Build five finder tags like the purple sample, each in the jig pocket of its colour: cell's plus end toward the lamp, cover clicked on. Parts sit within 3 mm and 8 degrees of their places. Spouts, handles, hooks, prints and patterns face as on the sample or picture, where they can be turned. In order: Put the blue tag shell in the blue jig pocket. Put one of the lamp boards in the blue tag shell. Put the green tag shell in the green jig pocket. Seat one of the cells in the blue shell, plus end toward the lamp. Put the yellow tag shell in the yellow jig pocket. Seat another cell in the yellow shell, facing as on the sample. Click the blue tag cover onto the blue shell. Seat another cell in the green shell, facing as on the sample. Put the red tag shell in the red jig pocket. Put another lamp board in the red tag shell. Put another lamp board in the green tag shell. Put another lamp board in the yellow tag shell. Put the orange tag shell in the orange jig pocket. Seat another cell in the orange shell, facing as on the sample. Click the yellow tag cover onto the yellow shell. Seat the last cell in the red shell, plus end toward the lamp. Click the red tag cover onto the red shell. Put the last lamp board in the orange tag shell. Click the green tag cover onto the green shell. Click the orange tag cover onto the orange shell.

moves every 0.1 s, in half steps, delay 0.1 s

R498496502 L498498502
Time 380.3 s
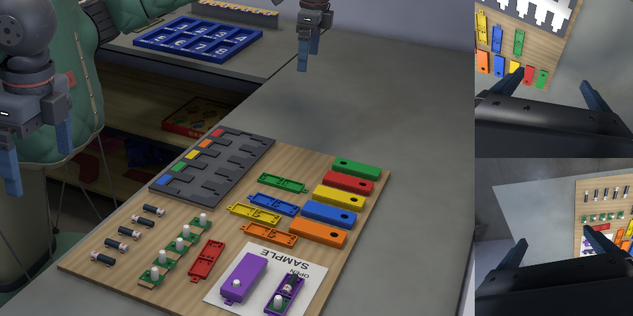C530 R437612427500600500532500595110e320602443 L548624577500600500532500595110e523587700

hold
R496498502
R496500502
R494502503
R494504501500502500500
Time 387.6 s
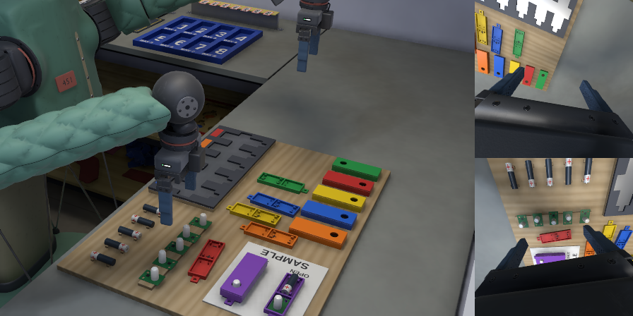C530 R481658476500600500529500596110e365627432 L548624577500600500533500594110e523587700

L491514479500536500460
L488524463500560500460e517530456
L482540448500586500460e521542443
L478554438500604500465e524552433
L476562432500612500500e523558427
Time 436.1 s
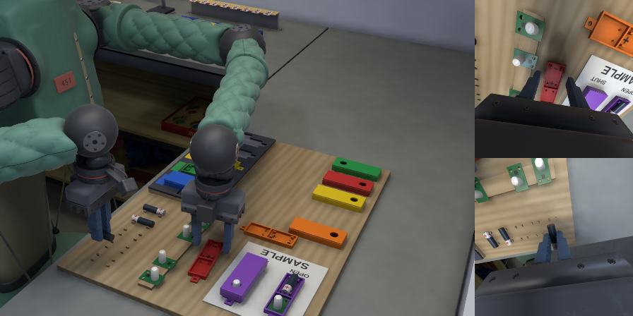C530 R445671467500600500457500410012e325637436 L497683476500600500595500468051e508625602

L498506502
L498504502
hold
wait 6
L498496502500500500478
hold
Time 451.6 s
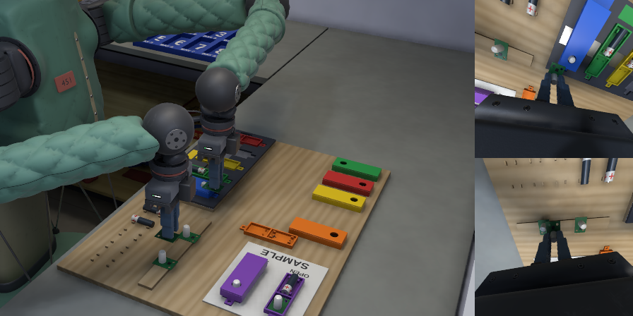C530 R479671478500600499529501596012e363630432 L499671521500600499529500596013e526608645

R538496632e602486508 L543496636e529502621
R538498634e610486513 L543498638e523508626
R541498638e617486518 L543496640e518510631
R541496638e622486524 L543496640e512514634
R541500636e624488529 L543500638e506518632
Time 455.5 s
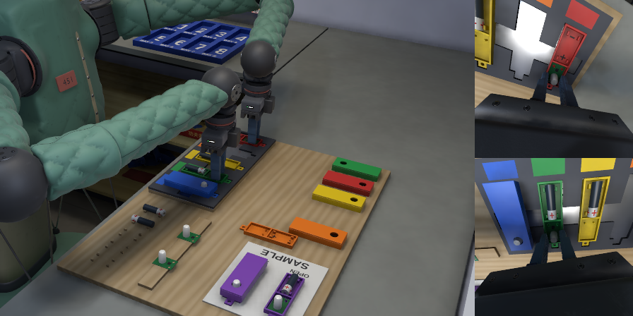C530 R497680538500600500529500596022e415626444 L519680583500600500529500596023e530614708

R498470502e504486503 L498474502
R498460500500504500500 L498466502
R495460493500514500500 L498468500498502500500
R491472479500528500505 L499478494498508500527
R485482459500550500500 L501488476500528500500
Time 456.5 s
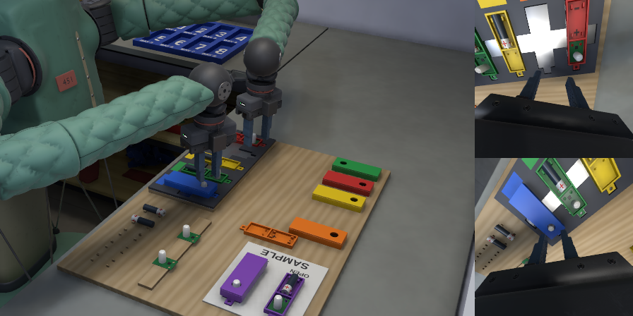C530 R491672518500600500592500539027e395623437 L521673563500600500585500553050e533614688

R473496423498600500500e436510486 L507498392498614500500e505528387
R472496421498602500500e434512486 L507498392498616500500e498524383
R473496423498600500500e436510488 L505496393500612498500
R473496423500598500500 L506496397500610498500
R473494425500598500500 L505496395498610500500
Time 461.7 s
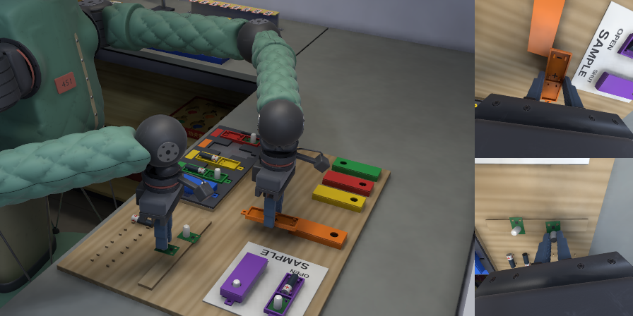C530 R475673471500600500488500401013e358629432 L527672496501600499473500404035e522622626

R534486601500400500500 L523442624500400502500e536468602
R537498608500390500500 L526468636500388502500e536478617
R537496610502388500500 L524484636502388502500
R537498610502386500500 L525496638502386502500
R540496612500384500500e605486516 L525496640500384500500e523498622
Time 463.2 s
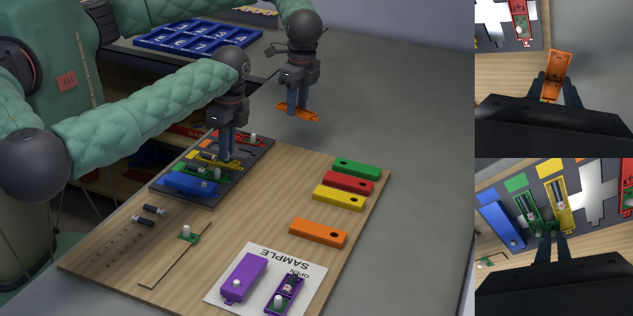C530 R504671550500600499541501591013e429621451 L546662594500600499555500584035e526611721

R504516516502482498500 L502502520502482500500
R498510502500494498500
L498498500500498500500
hold
L498498500
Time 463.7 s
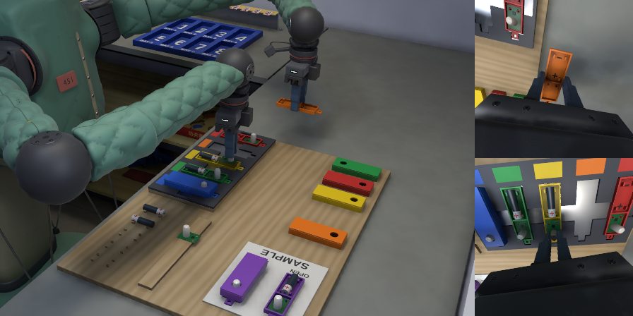C530 R505675554500600500529500596013e431623452 L547663599500600500543500590035e525611723

hold
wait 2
R498498500
R498498498 L496498498
hold
hold
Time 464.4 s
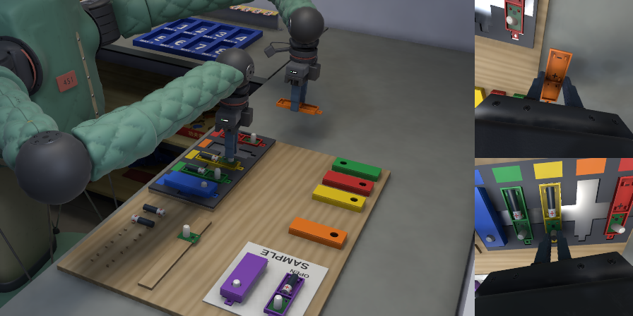C530 R505675553500600500529500596013e430623452 L547663598500600500543500590035e526611723

L498496500
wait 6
R498500502500502502500
R498502502
R498506500
R498508500
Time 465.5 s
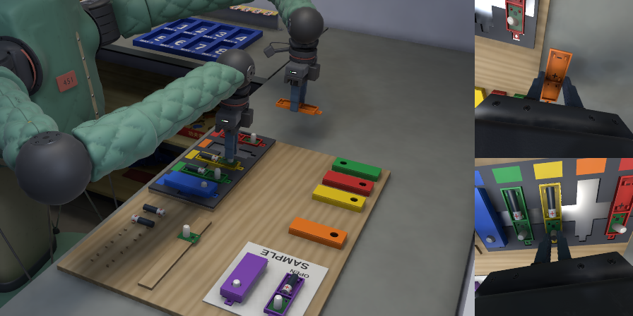C530 R505676553499600500530500595013e431624452 L547663598500600500543500590035e526611723

R498510500e504506502
R498508502
R498504502
hold
hold
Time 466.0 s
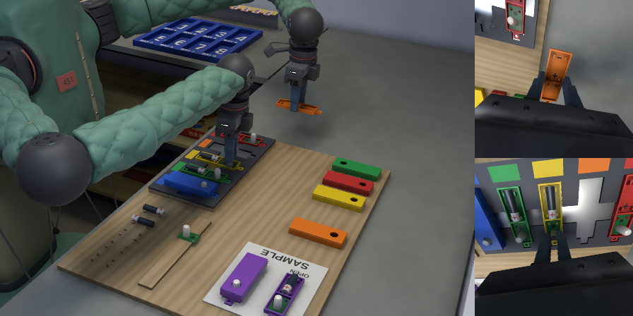C530 R505678553499600500530500595013e431624452 L547663598500600500543500590035e526611723

R498498500500500500510
hold
hold
hold
hold
R498492502 L498496500
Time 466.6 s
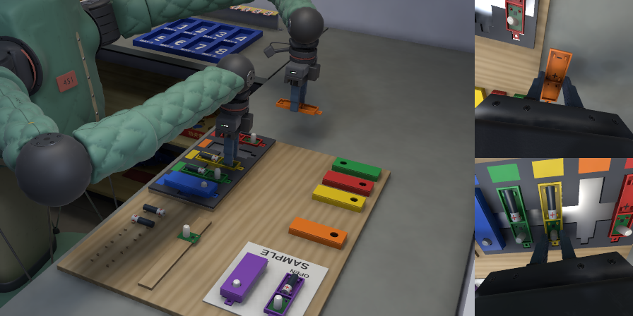C530 R505678553499600500530500595023e431624452 L547663598500600500543500590035e526611723

R498484500 L494494499
R494470497 L478494488e504496485
R486458488500500500505 L459498477e507494473
R468456466500502498500 L426510456e513498456
R447466442500506500500 L400524441e517506442
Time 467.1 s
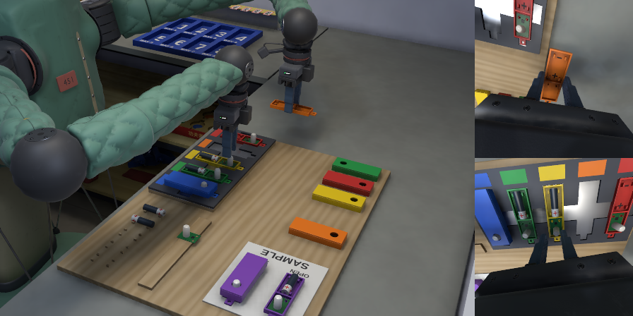C530 R502671550499600500531500595028e426621450 L540664593500600500543500590035e526609719

R427478416500508500500 L376538426e521508425
R414492404500510500500 L374544424
R407498398500510500500 L383544429
R407502398500510500500e360526454 L398542440
R409512398498510500500e354526461 L427536458
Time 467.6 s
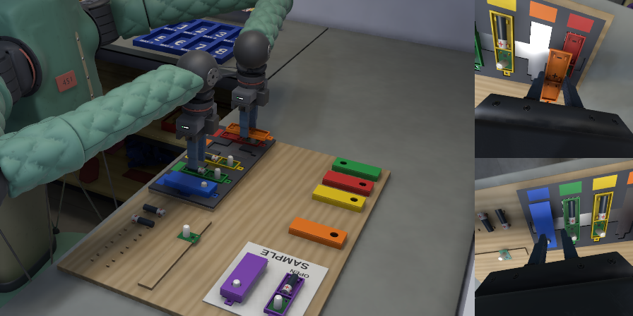C530 R481669526500600500538499592028e394624436 L510675575500600500543500590035e531610699

R414522406498508500500e362530472 L455526477
R431532426498506500500e385530482 L481514494
R447534444500506502500 L494506501
R470526467
R486514486
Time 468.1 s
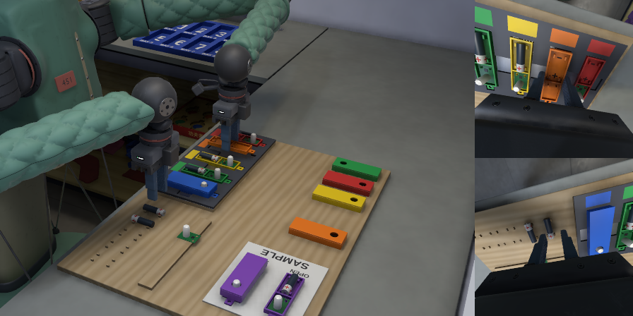C530 R465677508500600501544500590028e366631432 L504679572500600500543500590035e532612695

R496504498
hold
hold
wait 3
R501496506 L500498504
L501498506
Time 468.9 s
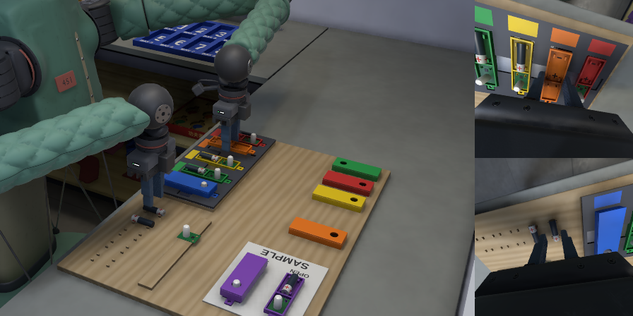C530 R464678507500600500544500590028e365631432 L504679572500600500543500590035e532612694

hold
hold
hold
hold
R500504502 L498500502
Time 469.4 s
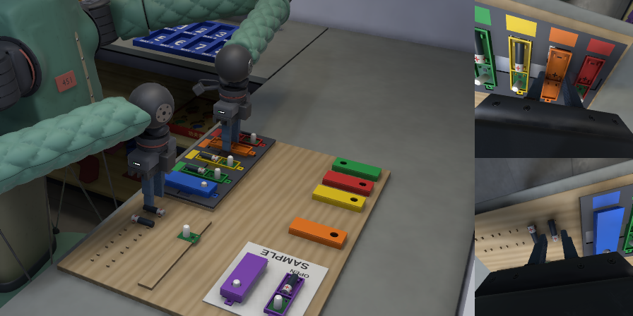C530 R465678508500600500544500590028e365631432 L505679572500600500543500590035e532612695

R500512502 L498506500
R498520502 L498508500
R498524502 L498508502
R498522502 L498508502
R498516502 L500508502
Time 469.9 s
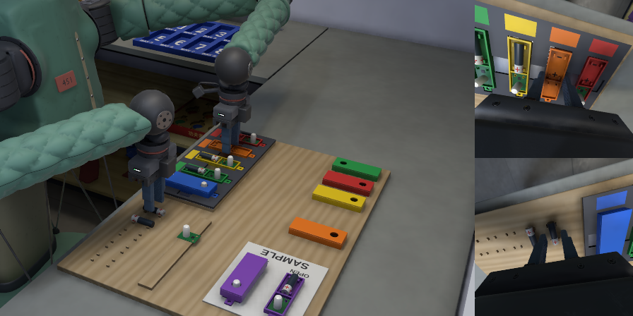C530 R465682508499600500544500590028e365633432 L504681572500600500543500590035e532614695

R498510502 L500508502
hold
R500500502 L500510502
R500498502
hold
hold
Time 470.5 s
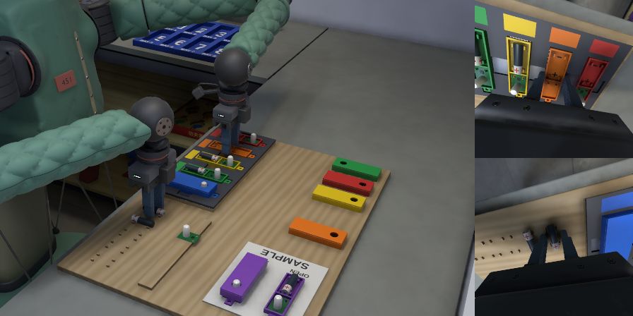C530 R465685508500600500544500590028e365633432 L504682572500600500543500590035e532614694

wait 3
R500496502500500498480 L500510502500502500510
L500510502500502500509
hold
L500508502500500500500
R498494502 L498494502
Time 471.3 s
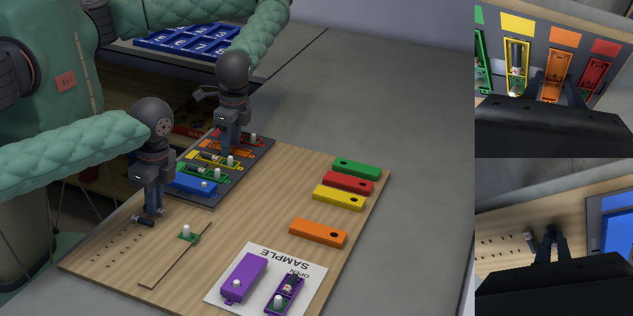C530 R465685508500600500544500590012e365633432 L505683572499600500544500590044e532615694

R498488502498500500495 L498490504
R499474506 L500476502e500490496
R503456512 L506460497e497480492
R514444531 L524452481500500500511e498480482
R525446555e573474507 L548460462e502494466
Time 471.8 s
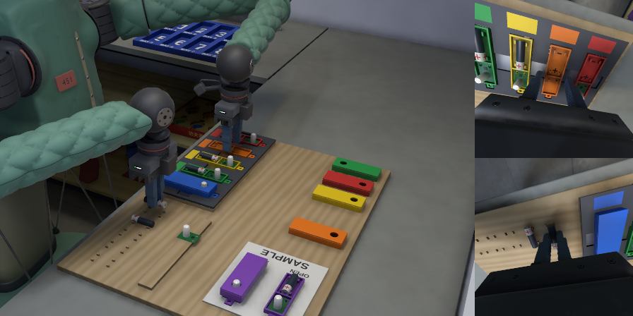C530 R466677510500600500544500590012e368631432 L507677570500600500544500590044e531611694

R542460584e608470513 L576472443e504502449
R555478608e638472524 L598486428e506512433
R561492626e655478534 L609496416e504516419
R562496628e654482544 L613498414e503518411
R559496626502500500500e651486552 L610496412e499518405
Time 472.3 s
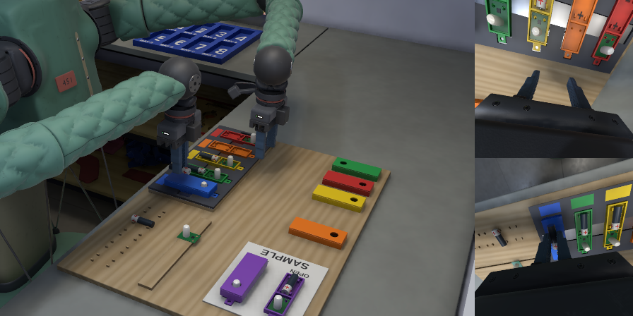C530 R480672536499600499544501590012e402623439 L531674552499600501544500590055e532612678

R560496628e649488563 L610496412e496520400
R559500626e643492569 L609498414e491524394
R559506624e636496576 L611502416e487528391
R554512610e617502573 L600506424e483530393
R541518586e585512556 L576514443
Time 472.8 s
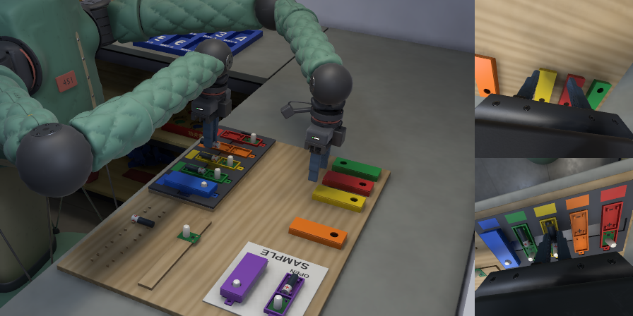C530 R495674567499600500544501590012e437619457 L559674530498600501544500590055e530615653

R527518557e557514541 L548512460
R512512531 L524508481
R503504512 L507502493
R499500506500498500500
hold
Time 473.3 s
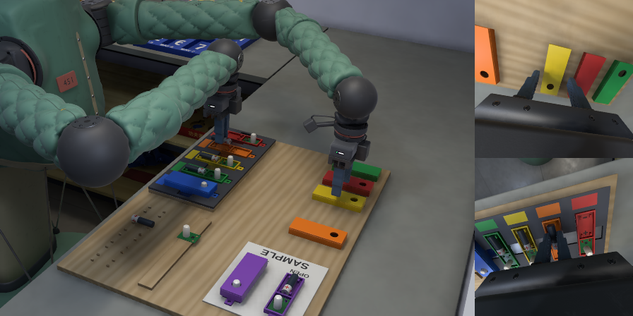C530 R499677575500600500543500590012e445620462 L566677524499600500544500590055e528618646

R500498502 L500498504
hold
hold
hold
R496498500 L496496500
hold
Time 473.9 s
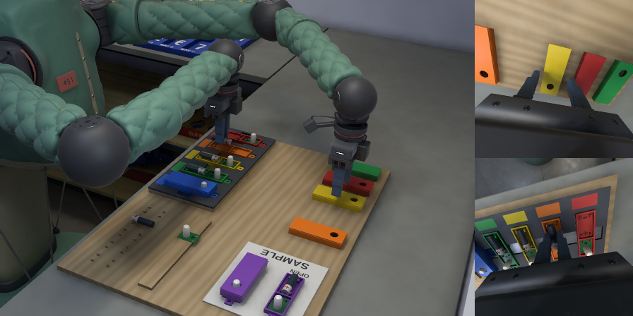C530 R499677575499600500543500590012e445620462 L566677524500600500544500590055e528618646

hold
hold
R500500504 L498504504
R500504504 L498512502
R500508504 L498522502
R500508502 L500526502
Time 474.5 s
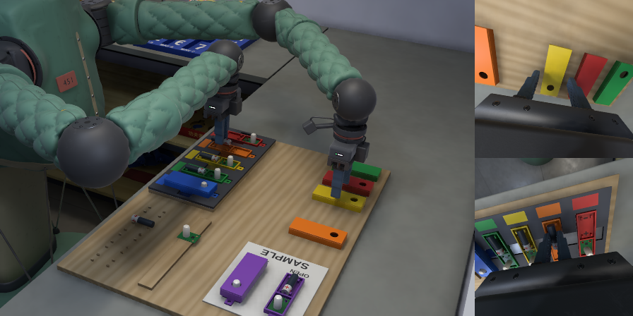C530 R499678575499600500543500590012e445621462 L566679524499600500544500590055e529619646

R498508502 L500524502
R498508502 L498518502
R498506502 L496510502
R498502502 L498506504
hold
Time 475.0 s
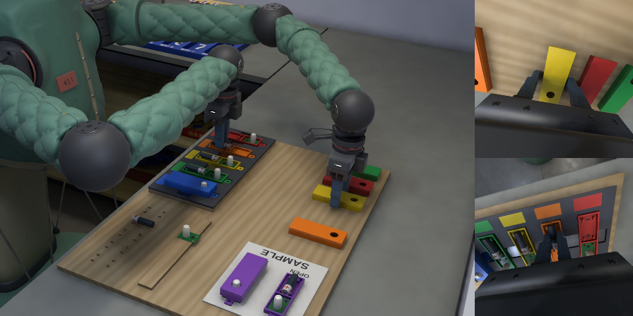C530 R499681575499600500543500590012e445622462 L566684524500600500544500590055e529622646

L498498502
hold
hold
R498500502500500500510 L498496502500500498475
R498500502500500500508
hold
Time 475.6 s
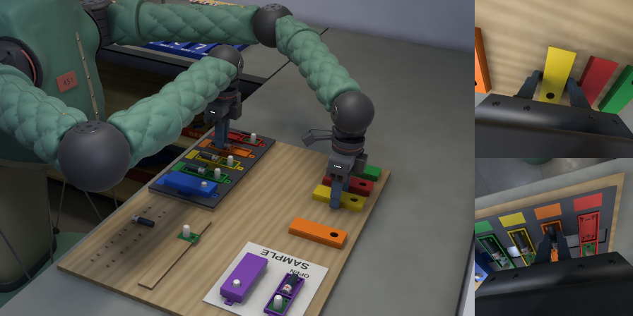C530 R499681575500600500543500590022e445622462 L566685524500600500544500590055e529622646

hold
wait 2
R500498504
R500490504
R498480502
R498478502
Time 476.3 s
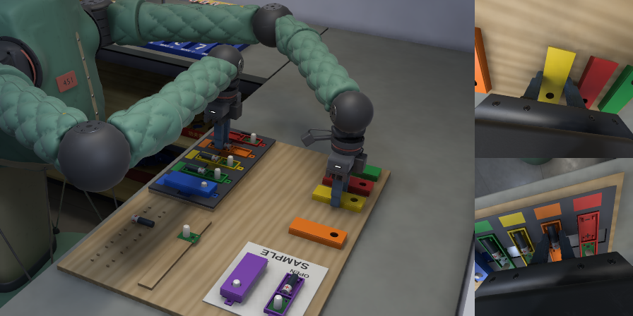C530 R499680575499600500543500590020e445622462 L566685524500600500544500590042e529622646

R498482502
hold
hold
R498498502500500498479
hold
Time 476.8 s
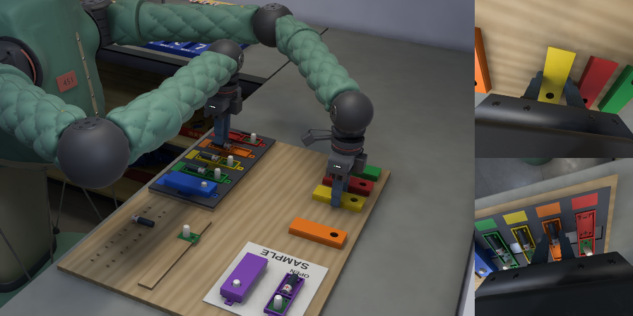C530 R499677575500600500543500590020e444621462 L566685524500600500544500590042e529622646

hold
hold
R500498502
R500504502
R498512502
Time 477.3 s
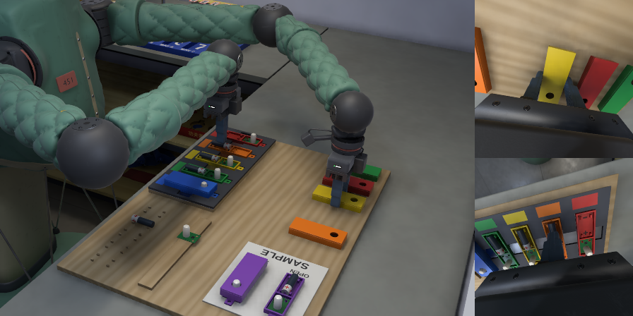C530 R499677575500600500543500590000e444621462 L566685524500600500544500590042e529622646

R498520502
R498522502
R498526502
R498532502
hold
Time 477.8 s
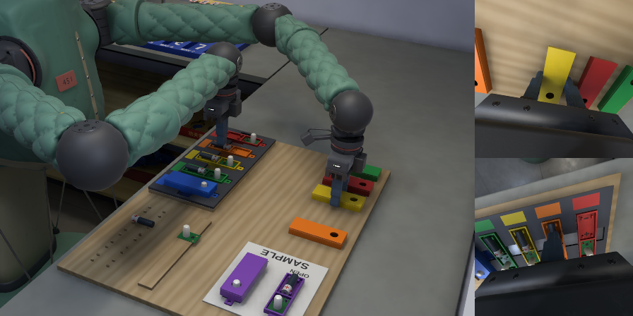C530 R499679575501600500543499590000e445622462 L566684524500600500544500590042e529622645

hold
hold
hold
L502498502
hold
hold
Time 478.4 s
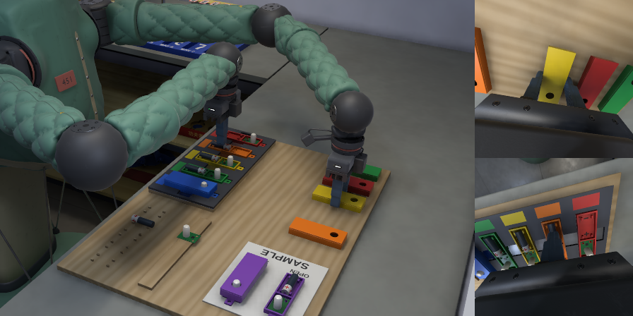C530 R499679575501600500543499590000e445622462 L566685524500600500544500590042e529623645

hold
R498528502 L500498504
R498518502
R498498500498502502500e500500498
R496476498500504502500e496490498
R490458487500518500500e483480490
R481452474500534498528e467476480 L498496502
R470466449498562500500 L496492502
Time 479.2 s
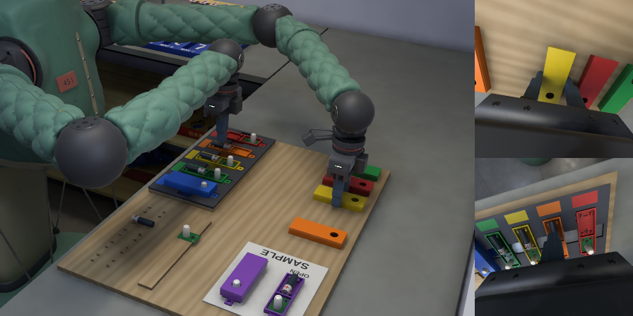C530 R498674573500600500550500586000e441618460 L566685524500600500544500590042e529622646

R461482428500586500500 L496482502
R453494411500604500500 L491464505e497492490
R449498407500612500500 L481448510e498484498
R449496407500614500500 L456444523e502478518
R448498405498616502500 L430450539e507480537
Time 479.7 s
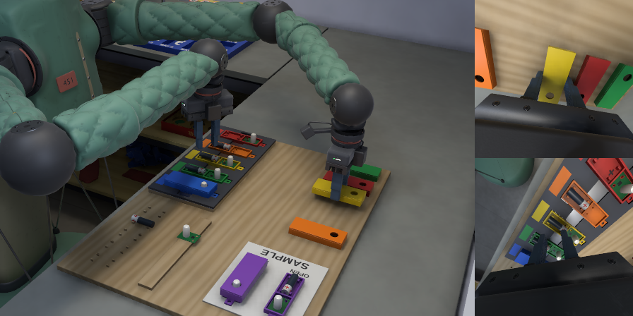C530 R488671552500600500597499523028e417617446 L564677525501600500544499590042e529617649

R448498404498616502500 L402468552e509480557
R450498405500616500500 L382484560e509486561
R450498405500616500500 L373494564e509494559
R450498405498614500500 L370498562500500504500e507496556
R450498403498616502500 L369498564
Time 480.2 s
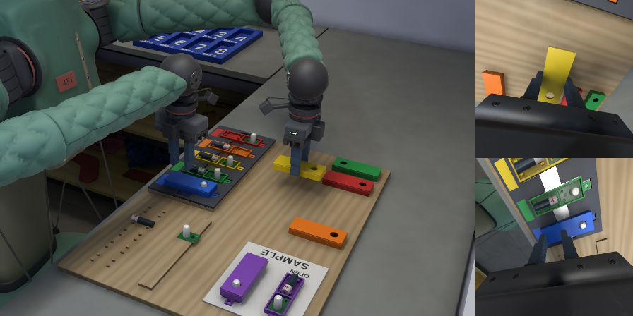C530 R475671527500600501569500428028e385620435 L537672538501600500544500590042e531611667

R451500407500612500500e389524483 L371498564
R453504407500610500500e390526487 L373500564
R453512413498606500500e400530492 L378500561
R461524428498588502500e419530494 L398502553
R471526447498566500500 L424504539
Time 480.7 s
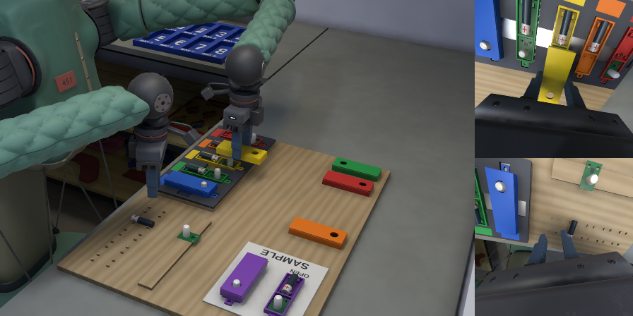C530 R463673503500600500480500402028e358626432 L505672554500600500544500590042e531608678

R484522470498540500500 L454504524
R493512489498518500500 L479502513
R498502498
R498498502500500500500
hold
